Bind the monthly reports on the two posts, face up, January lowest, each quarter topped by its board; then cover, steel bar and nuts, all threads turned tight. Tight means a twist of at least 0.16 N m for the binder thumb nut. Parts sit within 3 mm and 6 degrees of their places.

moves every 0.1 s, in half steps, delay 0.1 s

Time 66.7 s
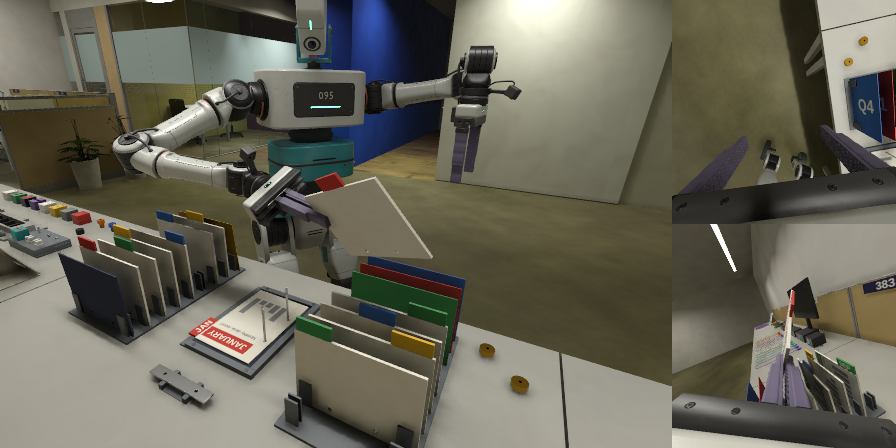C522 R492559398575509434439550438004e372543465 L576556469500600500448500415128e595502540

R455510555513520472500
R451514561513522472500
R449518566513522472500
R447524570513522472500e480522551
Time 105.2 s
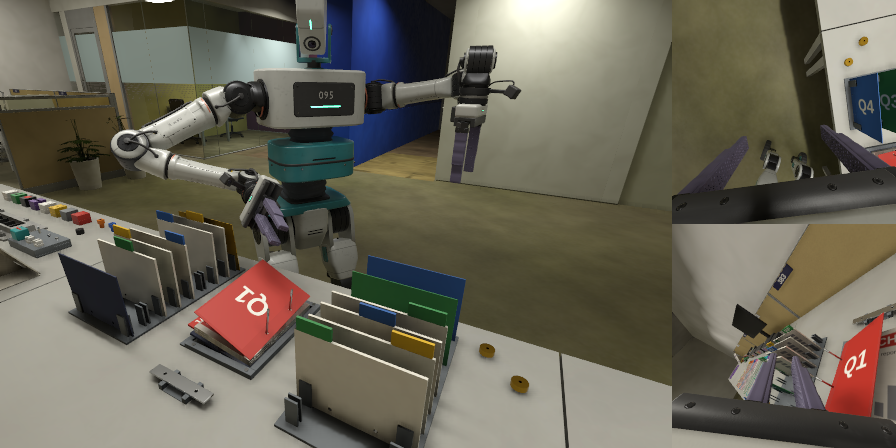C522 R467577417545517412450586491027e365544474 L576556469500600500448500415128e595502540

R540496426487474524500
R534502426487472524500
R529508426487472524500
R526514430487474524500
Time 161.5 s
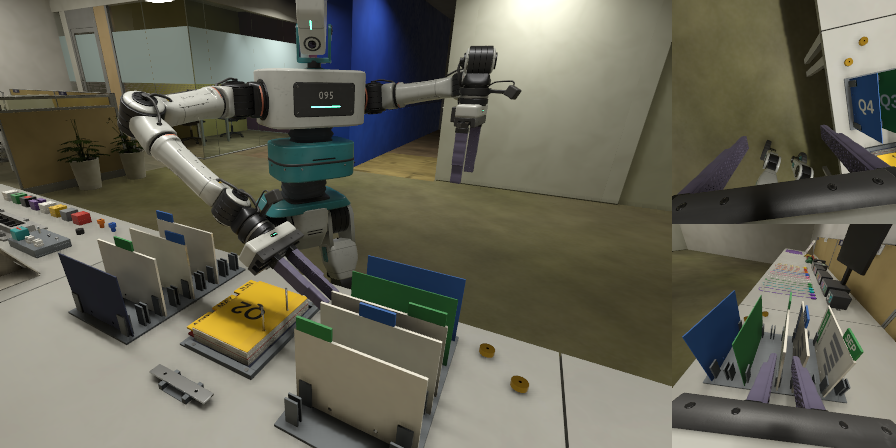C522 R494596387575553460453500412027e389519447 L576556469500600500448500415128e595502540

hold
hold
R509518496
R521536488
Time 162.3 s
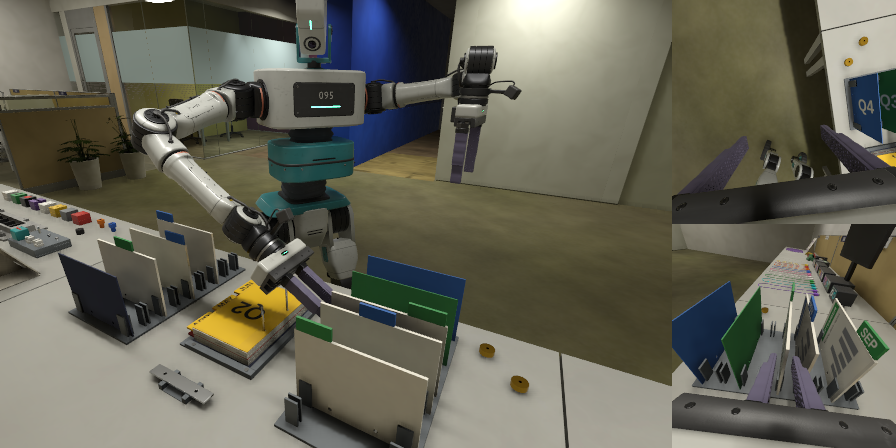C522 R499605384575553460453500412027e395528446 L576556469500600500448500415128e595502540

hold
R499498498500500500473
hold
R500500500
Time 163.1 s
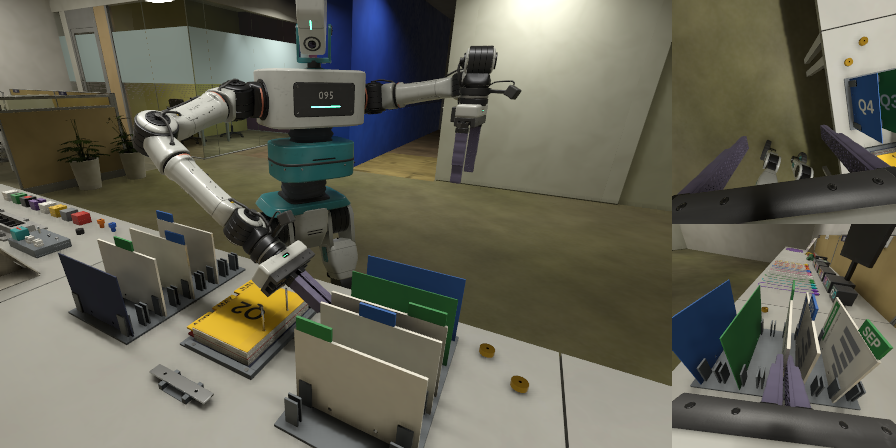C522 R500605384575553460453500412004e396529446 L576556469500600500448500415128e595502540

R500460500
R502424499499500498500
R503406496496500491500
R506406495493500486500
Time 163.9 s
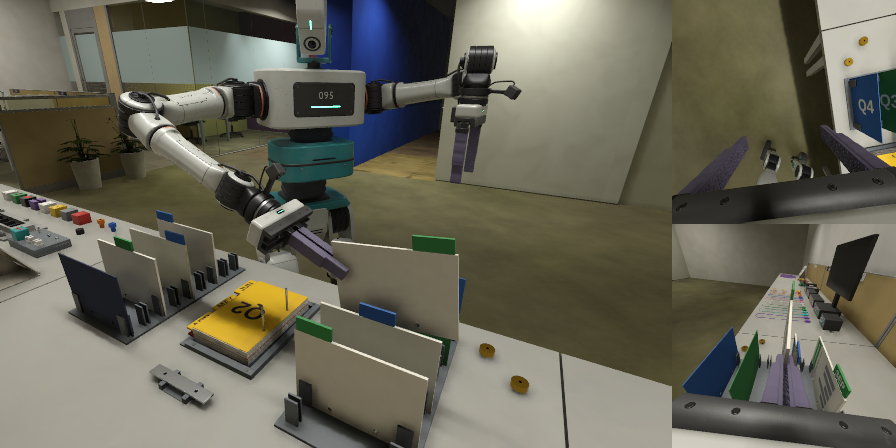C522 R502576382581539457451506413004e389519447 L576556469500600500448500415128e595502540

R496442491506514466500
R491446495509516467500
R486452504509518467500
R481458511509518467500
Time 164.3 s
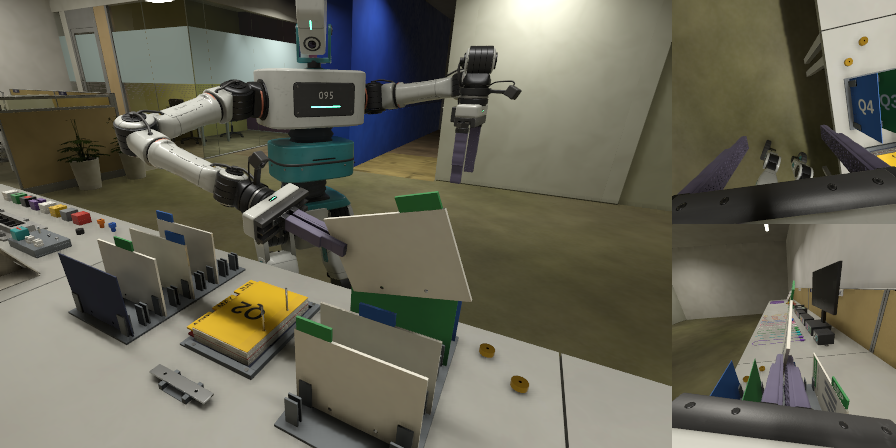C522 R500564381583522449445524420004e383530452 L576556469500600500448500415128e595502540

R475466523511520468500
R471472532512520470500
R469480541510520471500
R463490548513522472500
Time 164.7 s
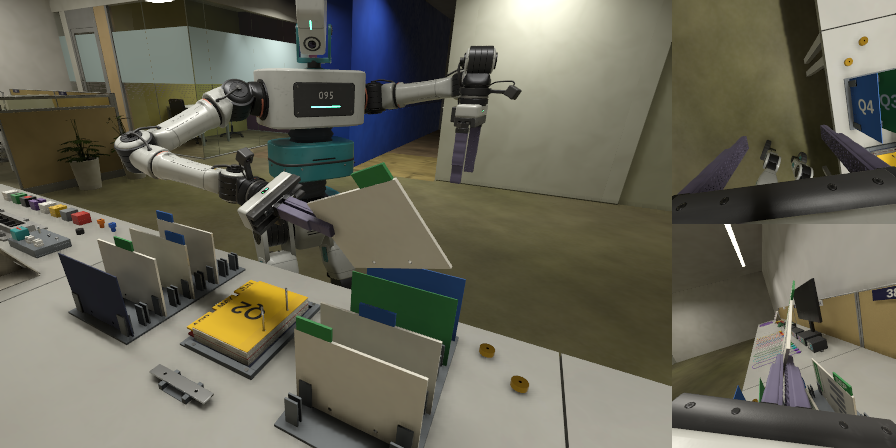C522 R494558387578508438441544432004e376542461 L576556469500600500448500415128e595502540

R459496557513522472500e470530548
R456500561511522472500
R452506567511522472500
R449512571513522472500
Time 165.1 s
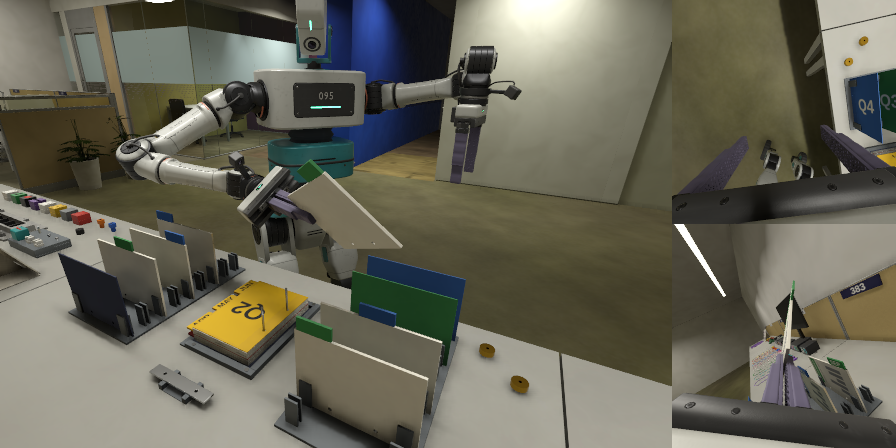C522 R485558399567500426441562448004e370548471 L576556469500600500448500415128e595502540

R446518572513522472500
R442522574513522472500
R441526577514522473500
R440530575512522474500e485518556
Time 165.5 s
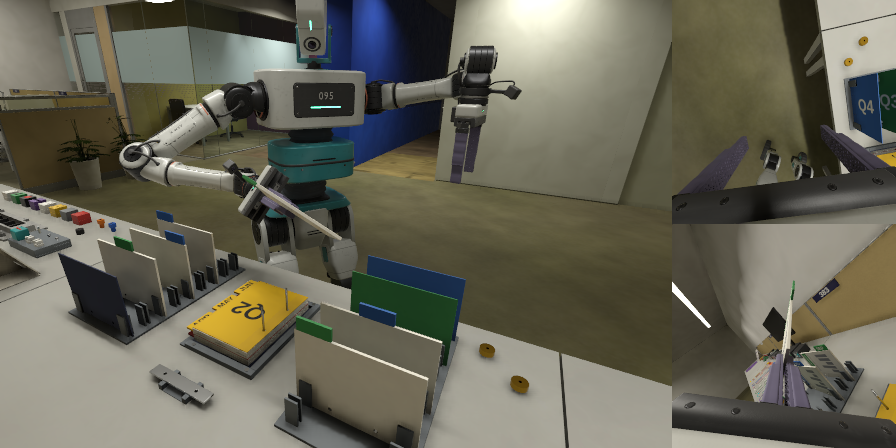C522 R472562415553496415449578465004e364553483 L576556469500600500448500415128e595502540

R443538571511524472500e493526559
R447546565511524472500e500536566
R454556553511524472500
R463564540509524473500
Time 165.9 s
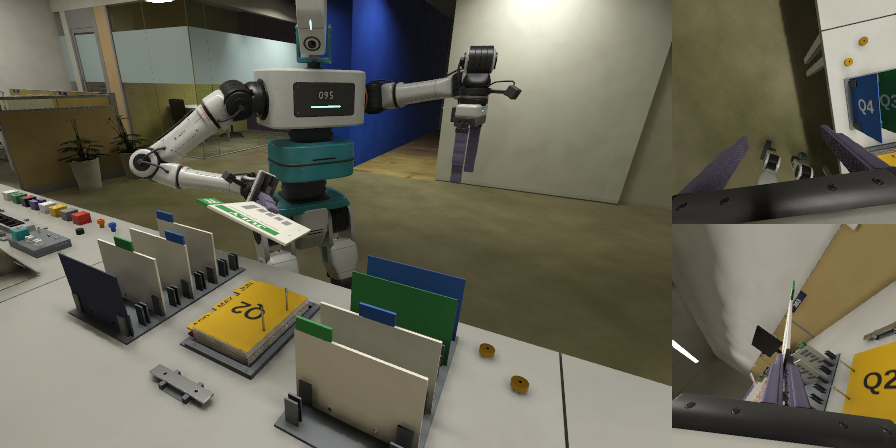C522 R459570430535496407461590481004e362558497 L576556469500600500448500415128e595502540

R476572525508524474500
R487576510508524474500
R502576495509520473500
R513574485511516472500
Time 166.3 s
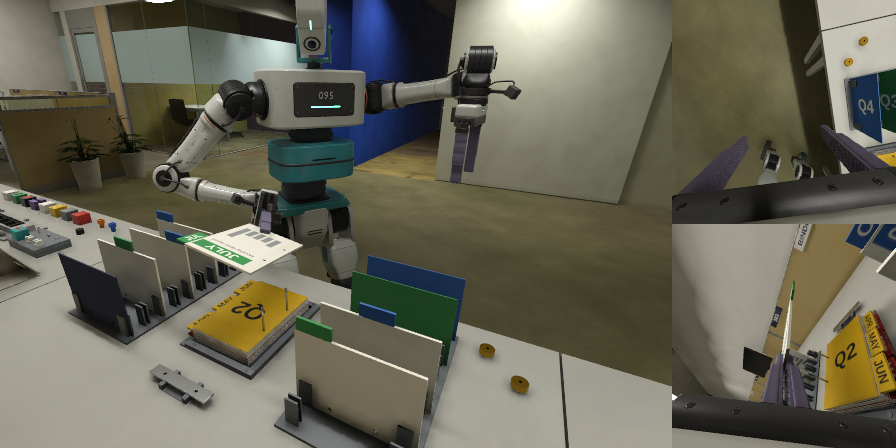C522 R455586434516496401478597493004e369571510 L576556469500600500448500415128e595502540

R515570480512512474500
R514560478510508480500
R508536485506504488500
hold
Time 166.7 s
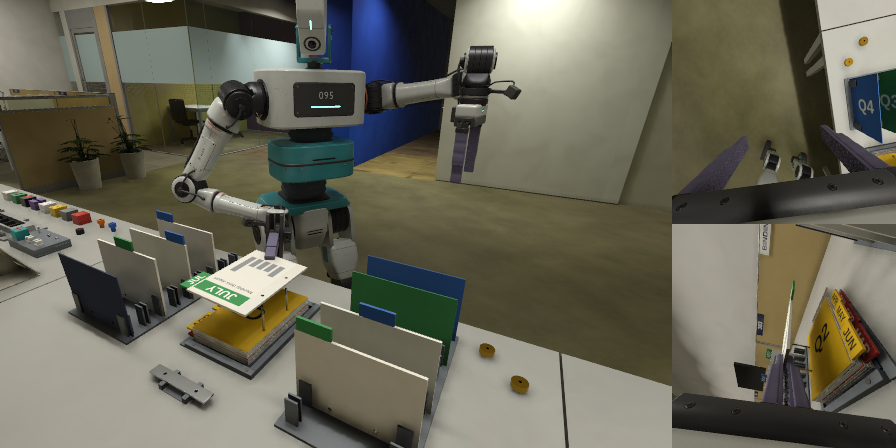C522 R457599430508502400495600501004e381580514 L576556469500600500448500415128e595502540

hold
hold
hold
R500506500
R498512501501500502500
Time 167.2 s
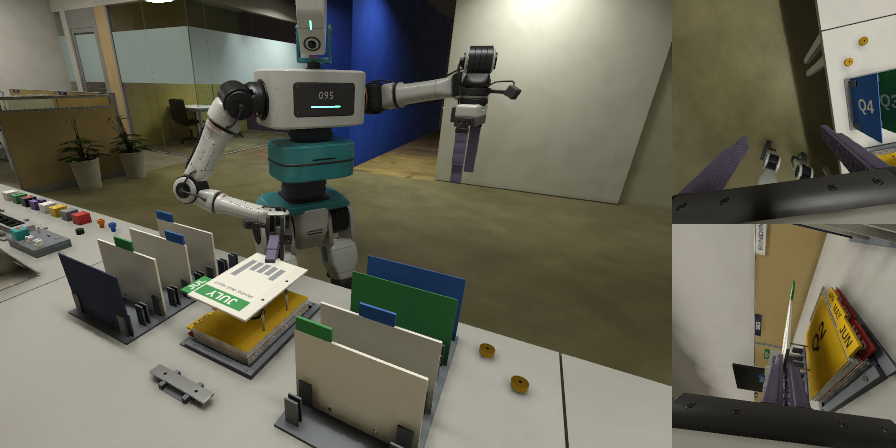C522 R458600430508502400496600502004e382580514 L576556469500600500448500415128e595502540

R501512502
R501512502
R500510500
R500508500
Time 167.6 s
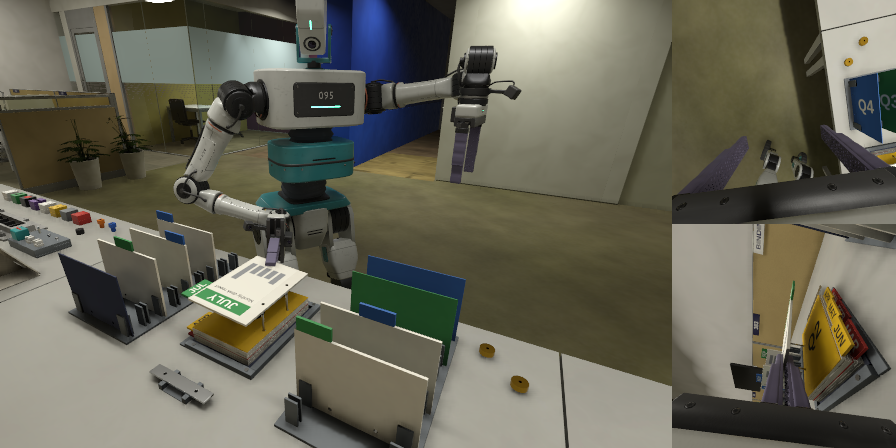C522 R457603430508503400495600503004e382581514 L576556469500600500448500415128e595502540

R500510500
R500510500
R500504500
hold
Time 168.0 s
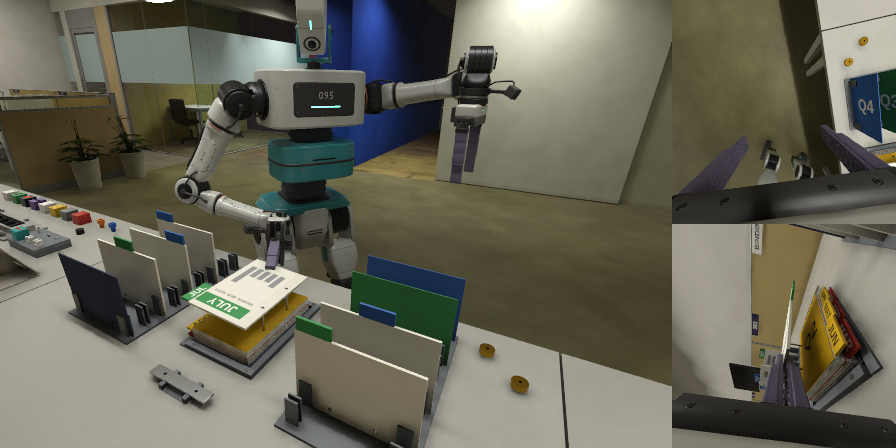C522 R457605430507503400495600503004e383581514 L576556469500600500448500415128e595502540

hold
R502514499504500498500
R502530499506500495500
R500536500508500494500e505504496
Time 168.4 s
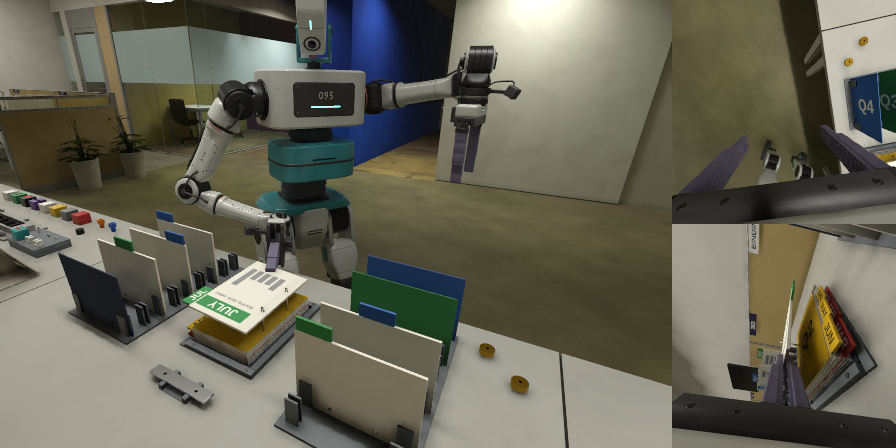C522 R457607430507505400496600505004e383581514 L576556469500600500448500415128e595502540

R500534500510500493512e502502495
R500520500
R500506500502500499500
hold
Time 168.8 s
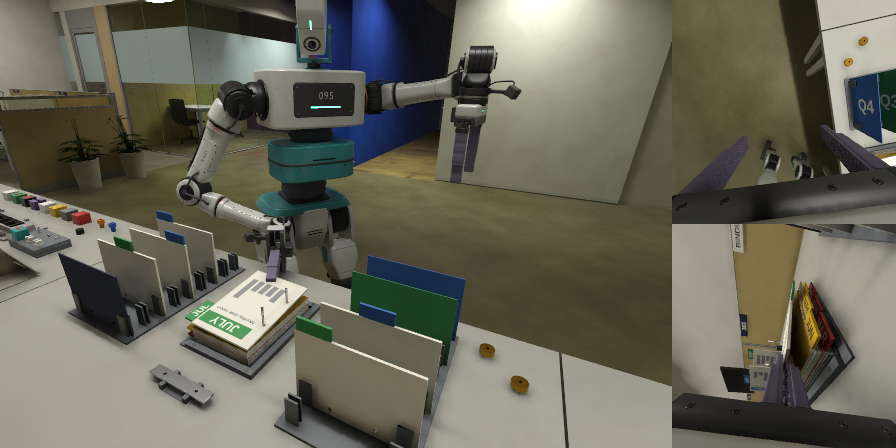C522 R457613430507510401500600510012e384582514 L576556469500600500448500415128e595502540

hold
R500500500e495494471
Re493490444
Re493488435
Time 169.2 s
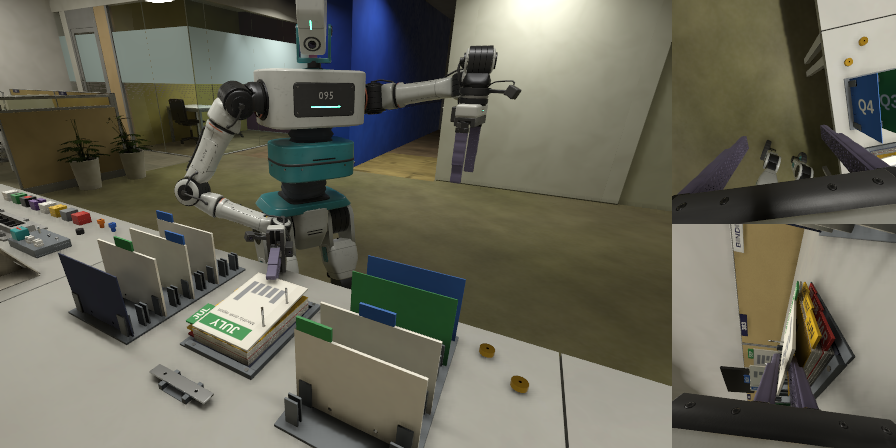C522 R457613430507510401500600510016e384581512 L576556469500600500448500415128e595502540

Re499486436
Re502484439
Re505484440
R500500500e508486443
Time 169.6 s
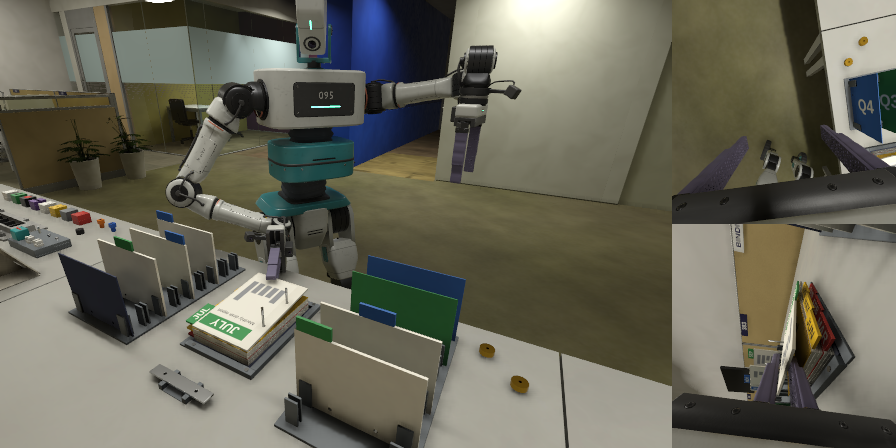C522 R457613430507510401500600510016e383578498 L576556469500600500448500415128e595502540

Re512484446
R500500504e510486455
R495498522e503494483
R493496541e496502506
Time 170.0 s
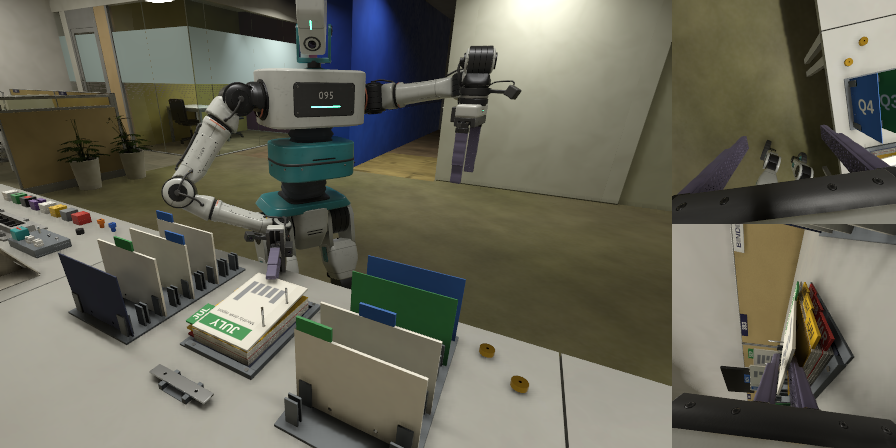C522 R457613430507510401500600510016e385575486 L576556469500600500448500415128e595502540

R492494548
R494482538501496502511
R500448509504488509500
R503414483505480515500
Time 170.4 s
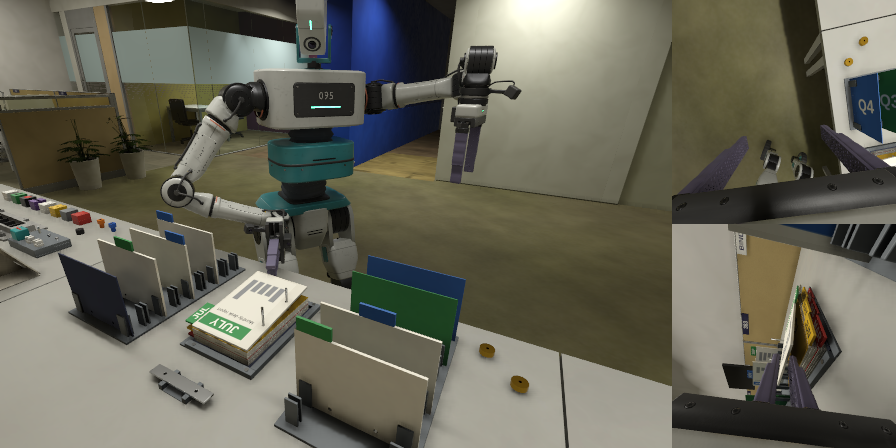C522 R456610439509511401498599511020e383575488 L576556469500600500448500415128e595502540

R503398474505474520500
R503400470502472523500
R507410450498470523500
R507426430494472525500
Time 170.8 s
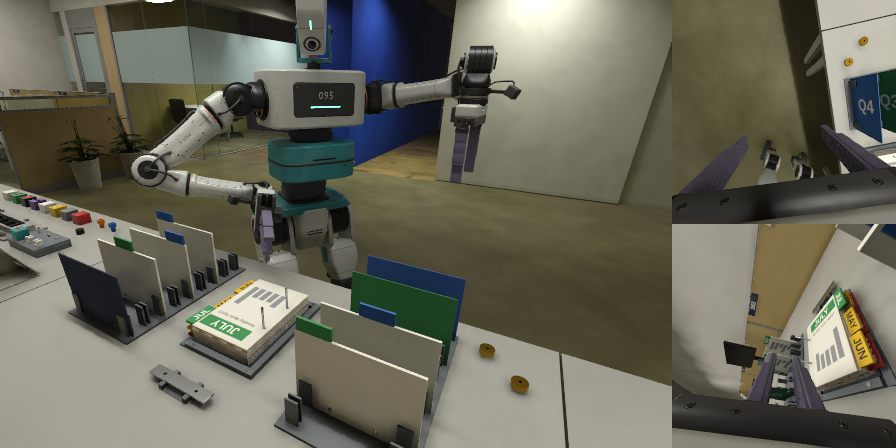C522 R457588433526517405480597512027e371559479 L576556469500600500448500415128e595502540

R493438419492474526500
R476446416491478528500
R455454419489484532500
R441464428487490533500
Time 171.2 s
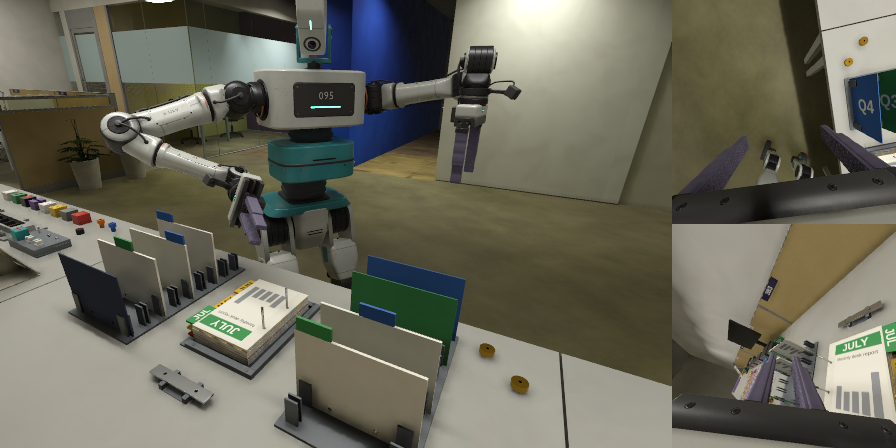C522 R454575415539519410459591501027e361533474 L576556469500600500448500415128e595502540

R430476442487492533500
R421486460485494534500
R409492481486492536500
R399494502489488534500e490400545
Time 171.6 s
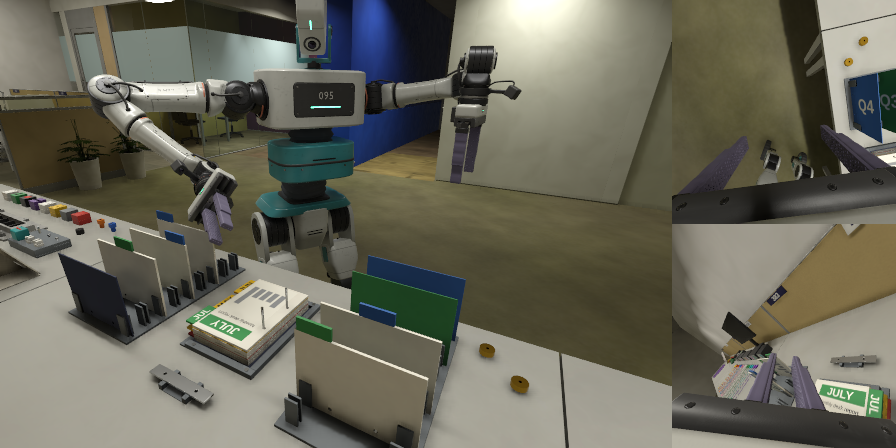C522 R438570404540519410437577489027e355512478 L576556469500600500448500415128e595502540

R398496518493484532500e498396547
R398496528494480529500
R402498536496476529500
R405498538496474529500
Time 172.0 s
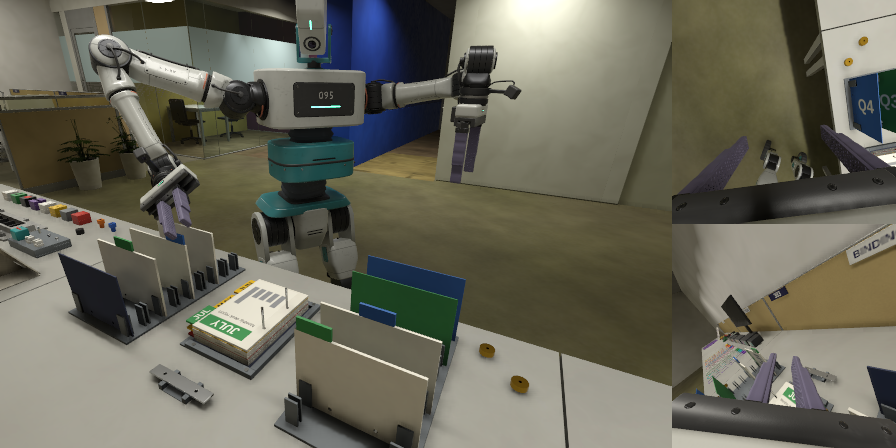C522 R415569408547525415423559475027e355489487 L576556469500600500448500415128e595502540

R407500542497474526500
R406500545499472525500
R407500546500470524500
R408500548500470522500
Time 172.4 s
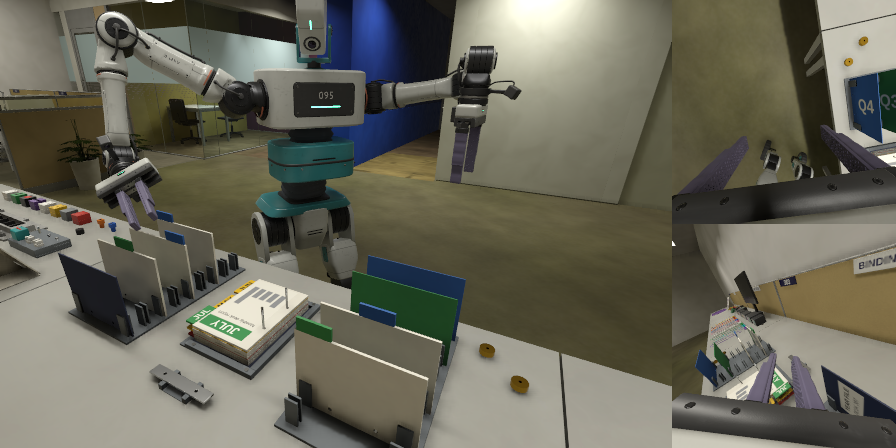C522 R394569418557534425420543458027e359476492 L576556469500600500448500415128e595502540

R408502548498470523500
R406506549496470524500
R407510551496470524500
R409514550495470522500
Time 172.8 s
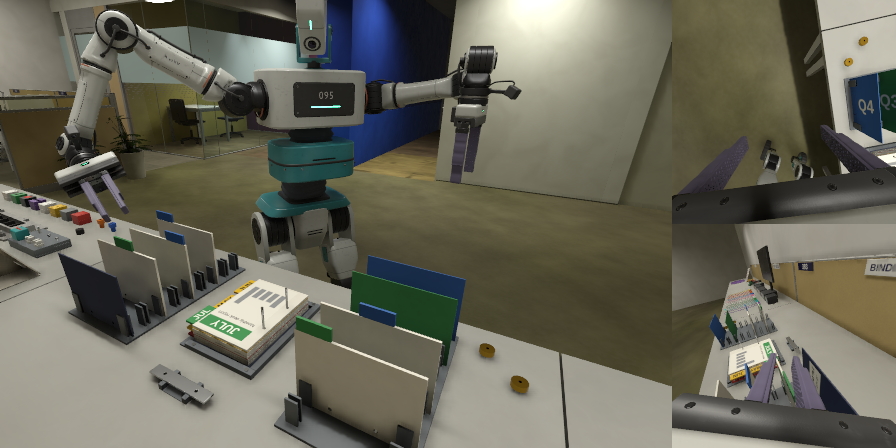C522 R373570428566544439425528439027e361475490 L576556469500600500448500415128e595502540

R410524547492472521500
R415540545490472520500
R429564538487470519500
R454588524486470518500
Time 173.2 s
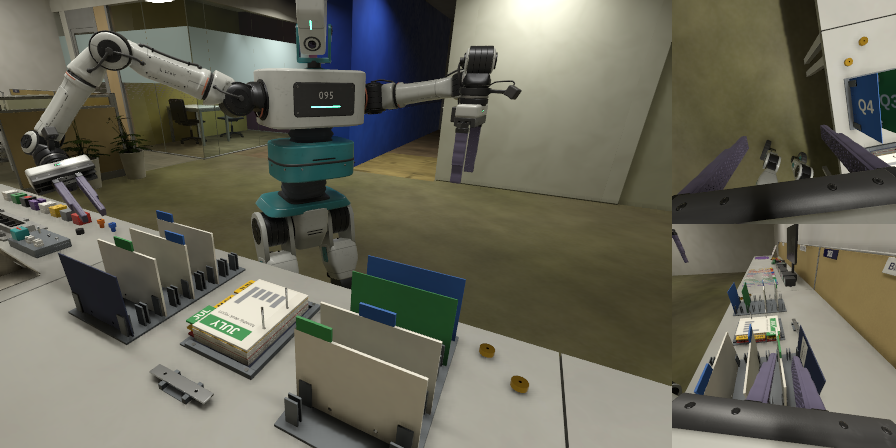C522 R354576439571552452438513423027e357485487 L576556469500600500448500415128e595502540

R491600504486474513500
R514592491486478509500
R514554491491488504500
hold
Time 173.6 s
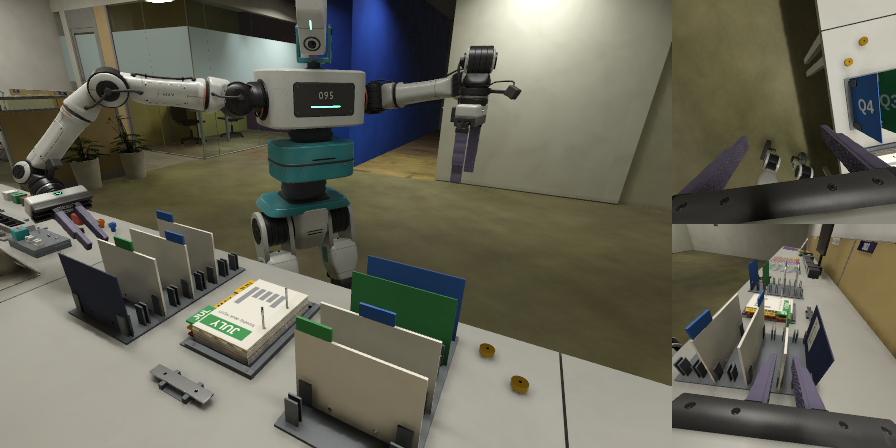C522 R352595440575553461453501412027e353506482 L576556469500600500448500415128e595502540

R501500497
hold
hold
hold
R510518493
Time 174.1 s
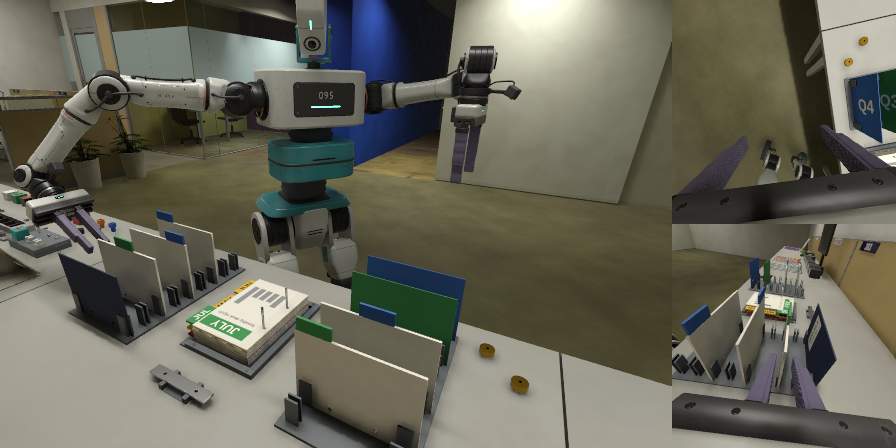C522 R352596440575553460453500412027e353508482 L576556469500600500448500415128e595502540

R521536488
R524544486
R523540487
R514524493
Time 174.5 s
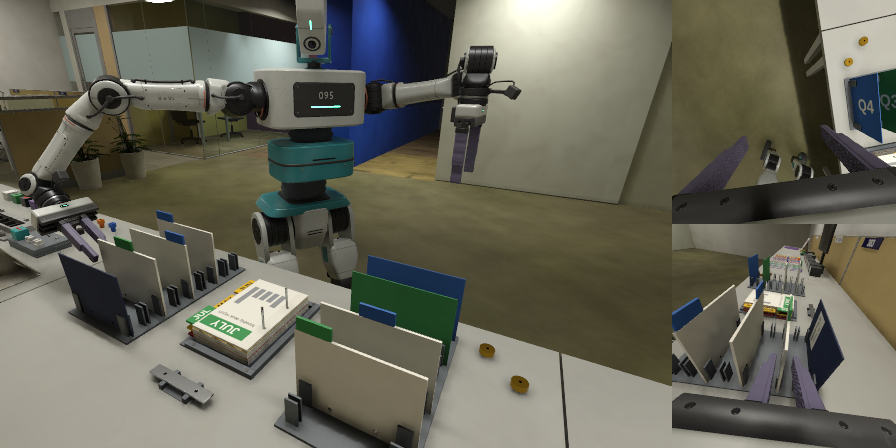C522 R356602438575553460453500412027e354511481 L576556469500600500448500415128e595502540

R505508497
R500500500
R500500500500500500473
hold
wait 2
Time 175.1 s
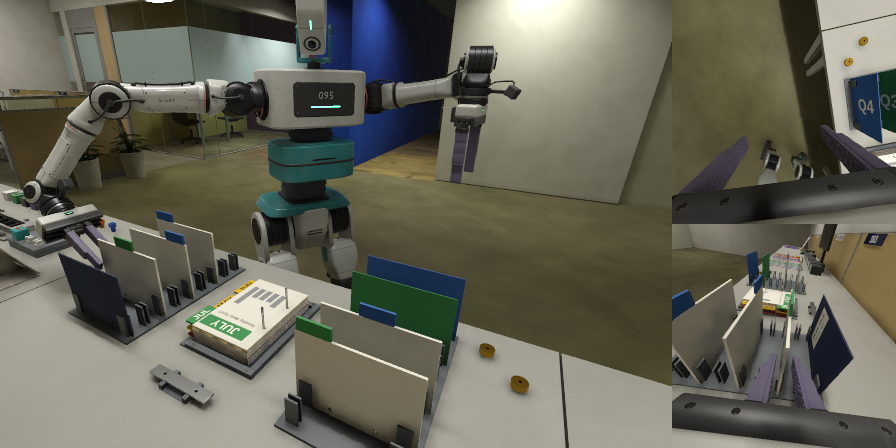C522 R358605437575553460453500412027e354513481 L576556469500600500448500415128e595502540

hold
hold
R498494501
R498462501
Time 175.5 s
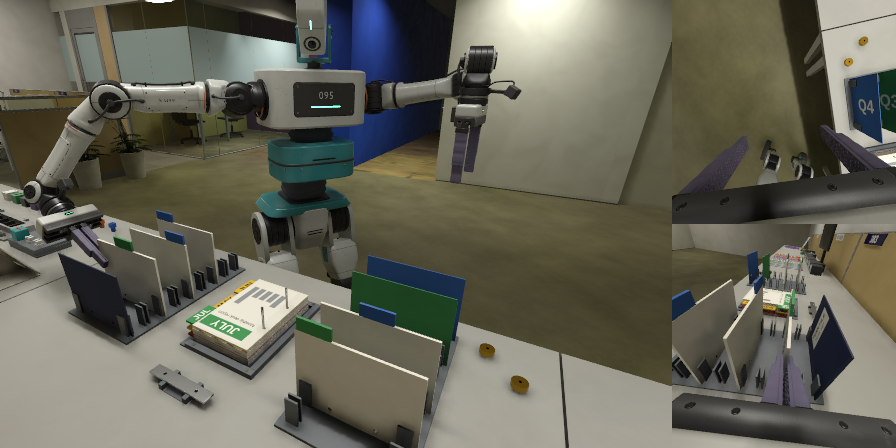C522 R358605437575553460453500412004e354513481 L576556469500600500448500415128e595502540

R501424497
R515404490495500494500
R532402483490502485500
R548408475492512479500e504436527
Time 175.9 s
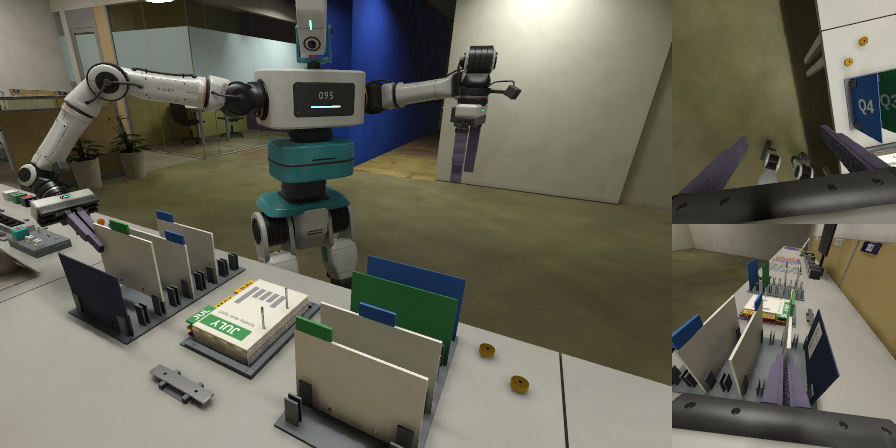C522 R359592436575552460453500412004e354501483 L576556469500600500448500415128e595502540

R561414471496520478500
R572422466499528480500
R576432459503532483500
R578442454506532484500
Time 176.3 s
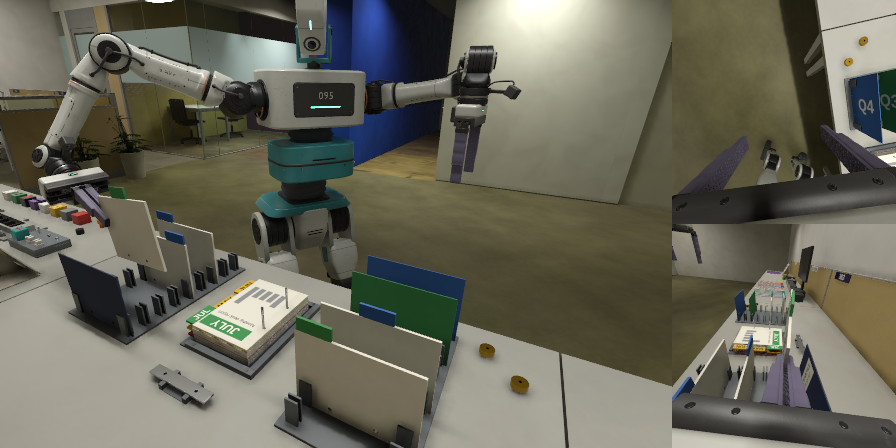C522 R372574430575540447441504420004e356484489 L576556469500600500448500415128e595502540

R580452449508532485500
R582462445509534487500
R583468443512534488500
R583474443515530486500
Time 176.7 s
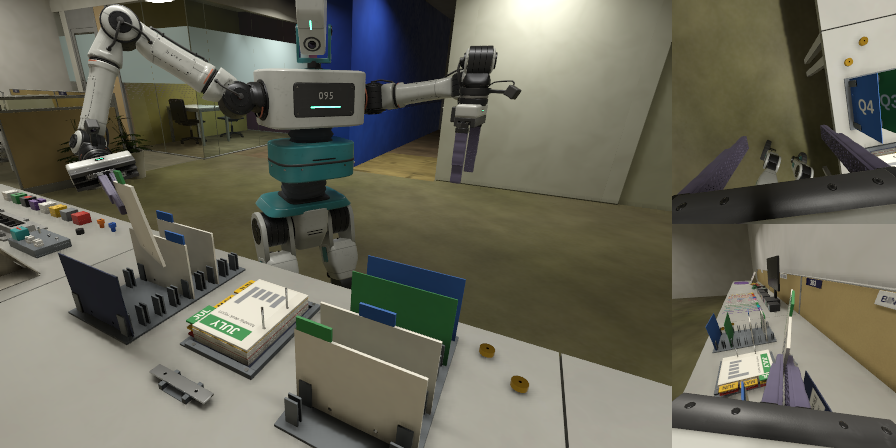C522 R389563419563537431423516438004e362471496 L576556469500600500448500415128e595502540

R584480444516528483500
R588486447520524482500
R591488450523520478500
R597494452521516474500
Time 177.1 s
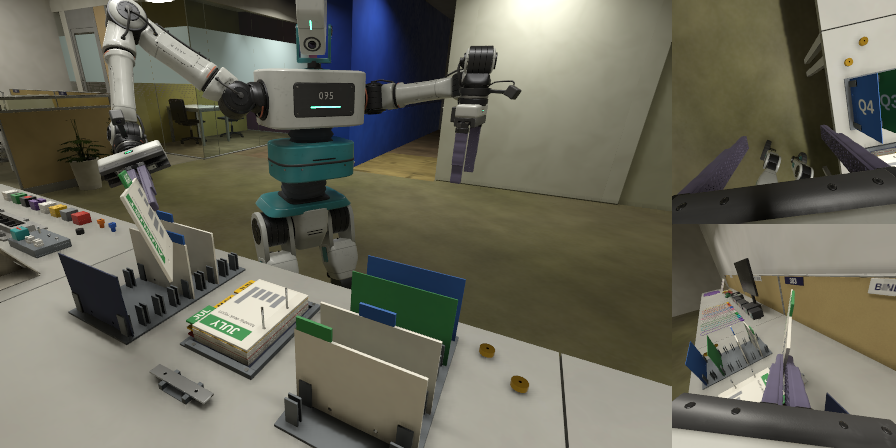C522 R408559407551542425414532460004e363468498 L576556469500600500448500415128e595502540

R600500455519512469500
R603510460515510466500
R601518465512510465500e504556420
R598528473508514465500e505572418
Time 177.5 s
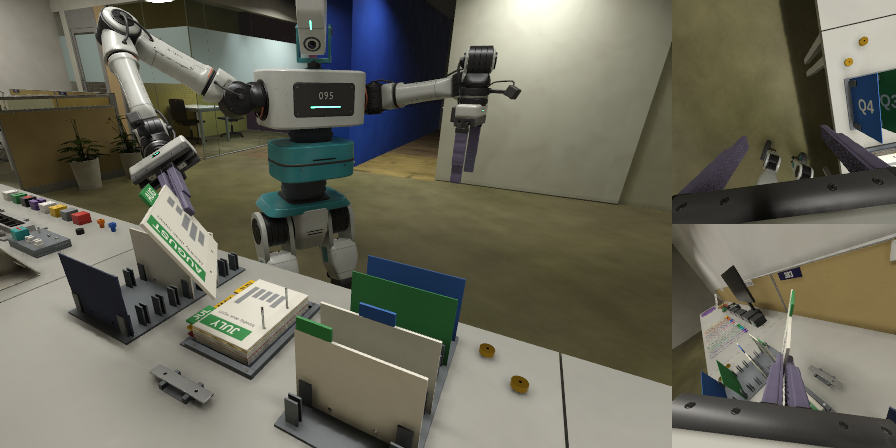C522 R430559398552543426420554475004e361476488 L576556469500600500448500415128e595502540

R591532486503516465500e498600426
R575534504501518464500
R559532523499518465500
R541530540497520466500
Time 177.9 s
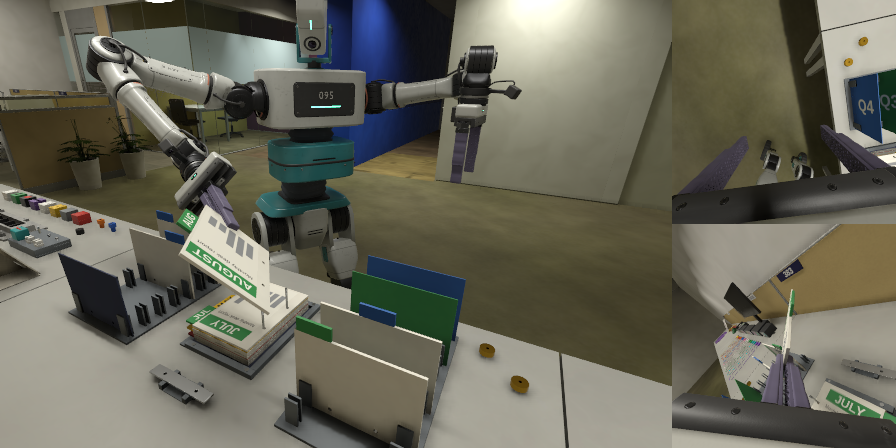C522 R450565396554533422434574486004e361495473 L576556469500600500448500415128e595502540

R528528555497520466500
R522526569496520469500
R517526583497522470500
R508528591497524470500
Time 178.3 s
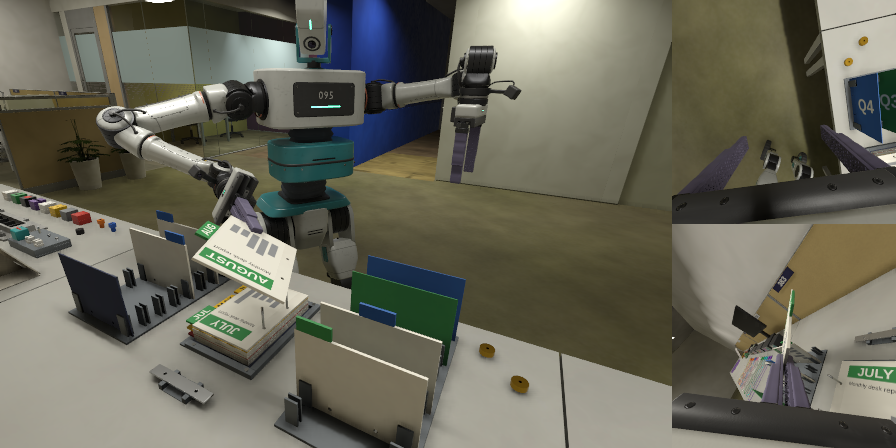C522 R457571406548520415451587493004e356534482 L576556469500600500448500415128e595502540

R500532593498526472500
R496540584497526475500
R495548569498528477500
R498564543498528477500
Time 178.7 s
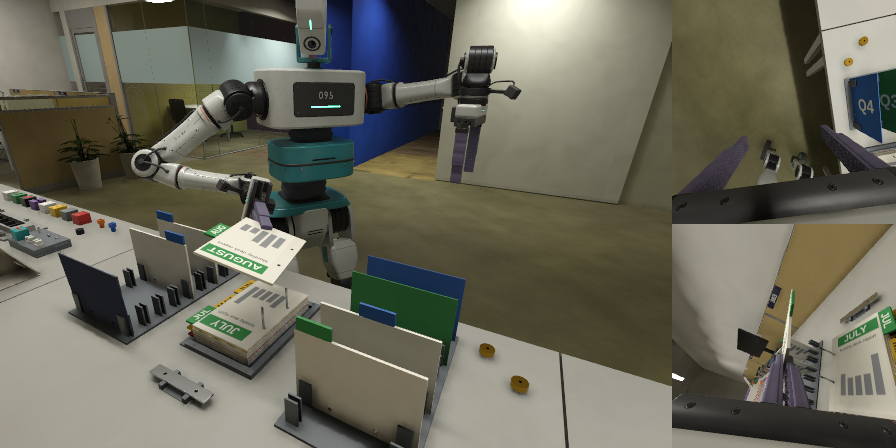C522 R457579427532508405472596499004e363562503 L576556469500600500448500415128e595502540

R505576515498528477500
R506580490498524477500
R504574476500518478500
R499546480
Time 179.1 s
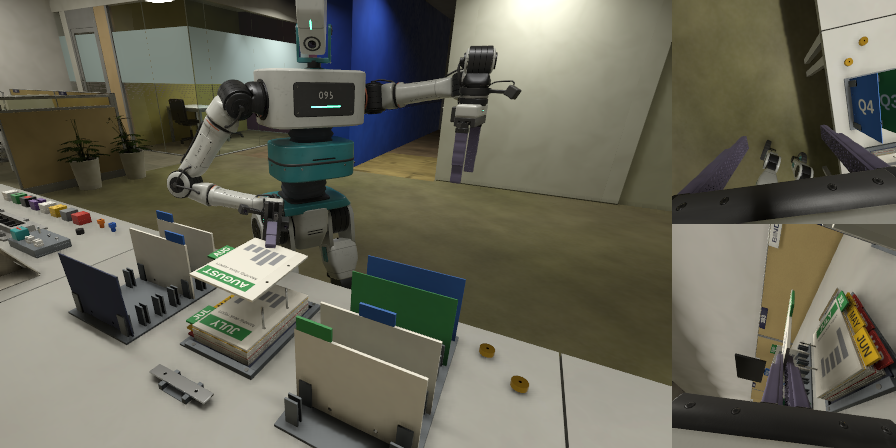C522 R458594432512503401490599501004e378578517 L576556469500600500448500415128e595502540

R498514492501502497500
hold
hold
hold
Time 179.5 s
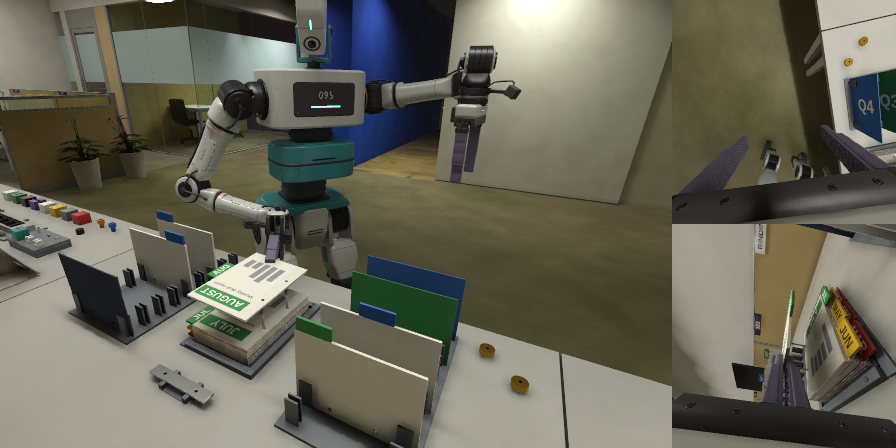C522 R458600429508503400495600503004e382581517 L576556469500600500448500415128e595502540

R500506500498502501500
R503514501
R503514501
R502512499500502500500
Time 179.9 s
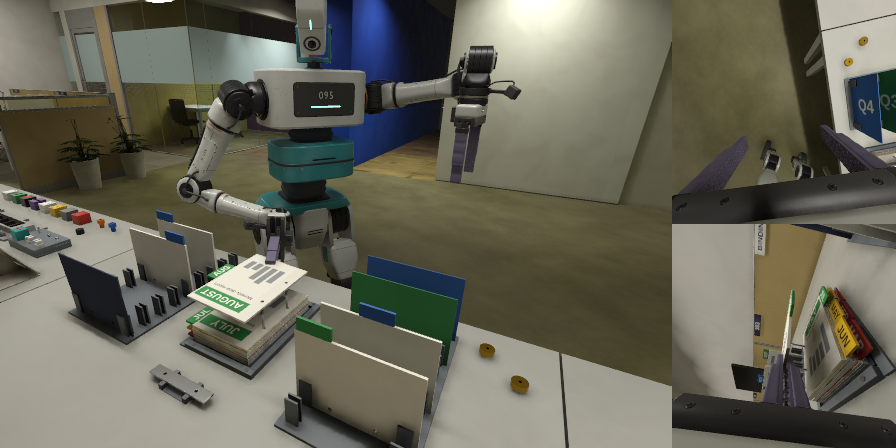C522 R458602429507503400495600502004e383581517 L576556469500600500448500415128e595502540

R499510498
R500508500
R500508500
R500508500
